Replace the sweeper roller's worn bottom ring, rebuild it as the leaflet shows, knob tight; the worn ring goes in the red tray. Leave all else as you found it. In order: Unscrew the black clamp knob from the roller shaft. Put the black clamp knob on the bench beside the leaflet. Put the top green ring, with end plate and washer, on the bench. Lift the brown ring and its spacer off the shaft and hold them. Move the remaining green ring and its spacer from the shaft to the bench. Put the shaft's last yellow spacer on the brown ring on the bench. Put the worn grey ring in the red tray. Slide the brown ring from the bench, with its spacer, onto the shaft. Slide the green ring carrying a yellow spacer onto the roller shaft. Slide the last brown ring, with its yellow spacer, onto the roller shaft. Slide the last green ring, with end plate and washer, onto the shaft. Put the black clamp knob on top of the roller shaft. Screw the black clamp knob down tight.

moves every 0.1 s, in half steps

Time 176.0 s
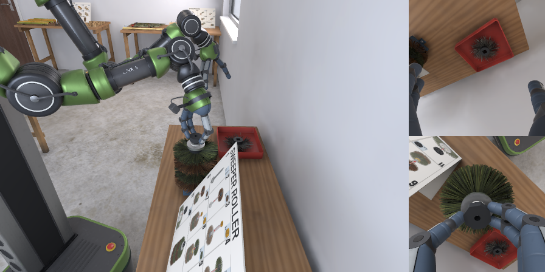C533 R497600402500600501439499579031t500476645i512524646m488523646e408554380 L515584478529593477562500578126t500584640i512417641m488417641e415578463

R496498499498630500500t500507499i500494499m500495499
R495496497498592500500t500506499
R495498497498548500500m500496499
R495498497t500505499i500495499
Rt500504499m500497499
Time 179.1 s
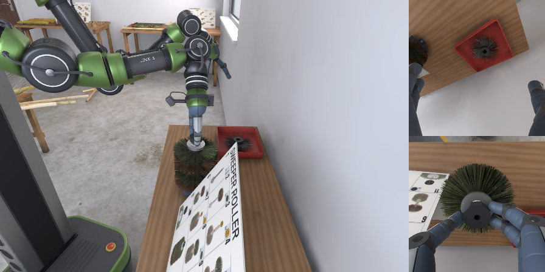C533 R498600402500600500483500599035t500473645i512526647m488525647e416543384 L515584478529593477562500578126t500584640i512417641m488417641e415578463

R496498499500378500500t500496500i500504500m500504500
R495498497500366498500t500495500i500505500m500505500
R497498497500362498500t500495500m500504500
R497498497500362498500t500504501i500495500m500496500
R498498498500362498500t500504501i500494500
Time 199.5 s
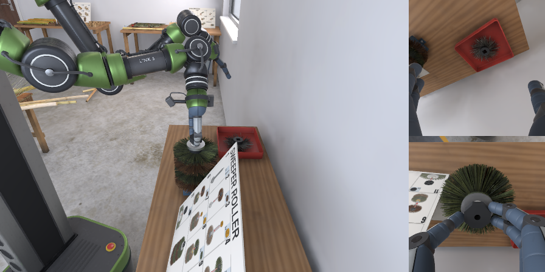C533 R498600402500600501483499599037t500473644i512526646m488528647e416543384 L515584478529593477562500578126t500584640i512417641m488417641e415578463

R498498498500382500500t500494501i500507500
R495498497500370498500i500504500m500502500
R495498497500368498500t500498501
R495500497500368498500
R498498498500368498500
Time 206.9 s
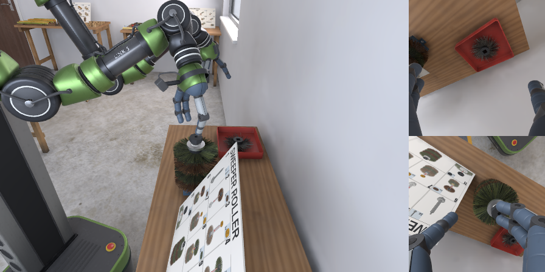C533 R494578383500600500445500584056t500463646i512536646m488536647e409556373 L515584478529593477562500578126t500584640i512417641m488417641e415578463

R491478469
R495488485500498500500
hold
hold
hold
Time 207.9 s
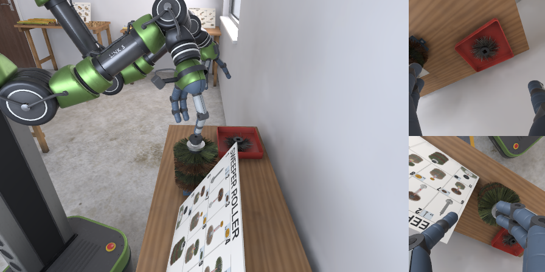C533 R494575380500600500444500583056t500463646i512536646m488536647e409557371 L515584478529593477562500578126t500584640i512417641m488417641e415578463

hold
hold
hold
hold
hold
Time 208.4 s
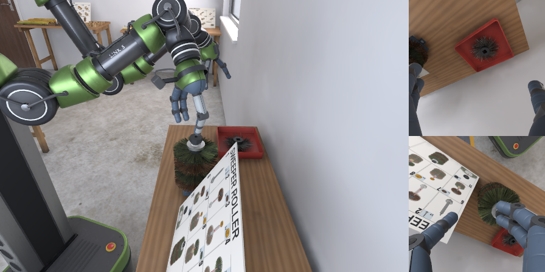C533 R494575380500600500444500583056t500463646i512536646m488536647e409557371 L515584478529593477562500578126t500584640i512417641m488417641e415578463

done
